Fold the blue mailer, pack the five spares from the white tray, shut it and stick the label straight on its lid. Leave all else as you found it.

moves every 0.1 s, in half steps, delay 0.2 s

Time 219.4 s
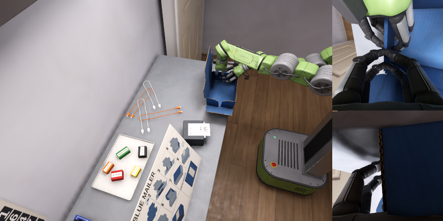C552 R574752506428567518470493405005t519490646i518511645m482515646r482494646e695718486 L567738505506594533477533409000t519499645i518490646m482490647r482501645e622674437

Lt500495498i500515494m500517493r500490495
Lt500494497i500517493m500518492r500489494
Lt500493497i500518493m500519492r500488494
Rt500504498i500493498m500494498r500508496 Lt500492496i500519492m500521491r500487493
R498504499500500500500t500501499i500498499m500498499r500503499 Li500520491m500522490r500485492
R498502499t500499500i500501500m500501500r500499500 Lt499491495i500522490m500523489r500484491
Rt500499500i500501500m500501500r500499500 Lt499490494i500523489m500525488r500483490
R498502499500500500500t500498500i500502500m500502500r500498500 Lt500489494i500524488m500526487r500482489
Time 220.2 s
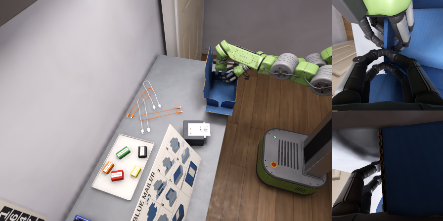C552 R574752506428567518470493405007t519489646i518512645m482515646r482493646e695718486 L567738505506594533477533409000t519499644i518490646m482490647r482501645e622674437

Rt500498500i500502500m500503500r500498500 Lt500489494i500525487m500527486r500481489
Rt500494500i500506500m500505500r500493500 Lt500488493i500527486m500528485r500480488
Ri500508501r500491500 Lt500489494i500525488m500527486r500481489
Rt500495500i500509501m500502500 Lt500493497i500519492m500520491r500488494
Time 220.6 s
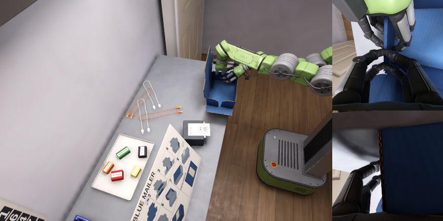C552 R575752506428567518470493405013t519486646i518515645m482518646r482490646e695718486 L567738505506594533477533409000t519499644i518490646m482490647r482500645e622674437

Ri500508501m500499500r500495500 Lt500498499i500513495m500514494r500494497
Ri500506501 Lt500499500i500511496m500513495r500495498
Rt500499501 Lt500498500i500512496m500514495
Lt500497499i500514495m500515494r500493497
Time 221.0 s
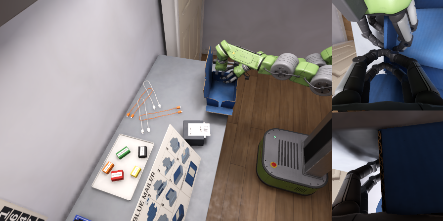C552 R575752506428567518470493405027t519481646i518524646m482520646r482482646e696718486 L567738505506594533477533409000t519499644i518489646m482489647r482500645e622674437

R495504502i500500501r500499500 Lt500496498i500515494m500517493r500492496
R491504505i500499500 Lt500495498i500516494m500518493r500490496
Ri500497500 Lt500494497i500518493m500519492r500489495
Ri500496499 Lt500493497i500519492m500521491r500488494
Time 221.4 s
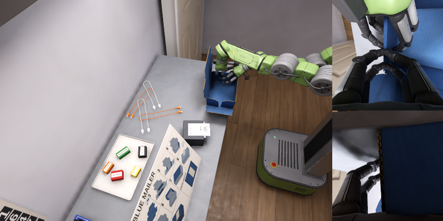C552 R574752506428567518470493405029t519481647i518526647m482520646r482481646e695718486 L567738505506594533477533409000t519499644i518489646m482489647r482500645e622674437

Ri500495500m500499501 Lt500493496i500520491m500522490r500487493
Ri500495500 Lt500492496i500522491m500523490r500486492
Lt500491495i500523490m500525488r500485491
R491502501502498496500 L504540495489500500500t500490495i500524489m500526487r500483490
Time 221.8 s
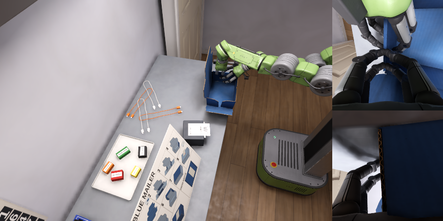C552 R574752506428567518470493405025t519481647i518521647m482520647r482481646e695718486 L567738505506594533477533409000t519499644i518489646m482489647r482500645e622674437

R487498501502496494500 L503536497486500503500t500490494i500525488m500527486r500482489
R481496503505494493500 L503532497483500504500t500489494i500527487m500528486r500481489
R483498504505494493500m500500499 L503530499484498502500t500488493i500528486m500529484r500480487
R482498501503496493500 L503530497488498502500t500487492i500529485m500530483r500479486e504506510
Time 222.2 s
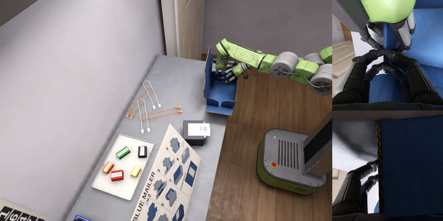C552 R572751506429568517472496404023t519481647i518520647m482519647r482481646e692717486 L567738505504596528476528407000t519499644i518489646m482489647r482500645e622672439

R485500500502496494500 Lt500486492i500530485m500531483r500477486e506516502
R483500499502496496500i500499499 Lt500485491i500531483m500532481r500476484
R485502500502496494500 Li500532483m500533481r500475484
R488500502 Lt499484490i500533481m500535479r500474482
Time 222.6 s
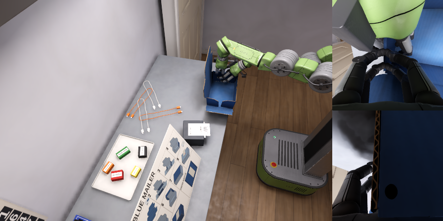C552 R569751506431571517475499403023t519481647i518519647m482519646r482481646e688716487 L567738505504597525476525406000t519499644i518489646m482489647r482500645e622672440

Lt499483490i500534481
Lt500482489i500535479m500537477r500472480
Lt500482488i500536478
Lt500481487i500537477m500539475r500470478
Lt500480487i500538476m500539474
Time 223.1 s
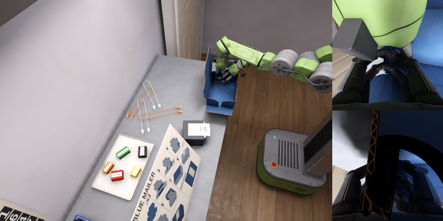C552 R568751506432572516476500403022t519481647i518519646m482519646r482481646e686715487 L567738505504597525476525406000t519498644i518489646m482489647r482500645e622672440

Li500539475m500540473r500469476
R498502499 Lt500479486i500540474m500541472r500468475
Lt500478485i500541473m500542471r500467474
Li500542472m500543470r500466473
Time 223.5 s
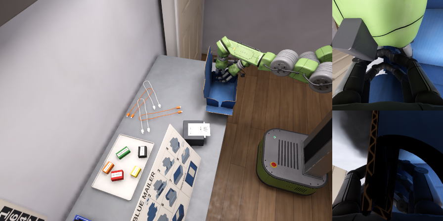C552 R568751506432572516476500403022t519481647i518519646m482519646r482481646e686715487 L567738505504597525476525406000t519498644i518489646m482489647r482500645e622672440

Lt500477484i500543471m500544469r500465472
Lt500480487i500540475m500541473r500468476
Rt500506499i500496500m500496500r500505500 Lt500483490i500535480m500536478r500473481
R499502502 Lt500487493i500529485m500530483r500478486
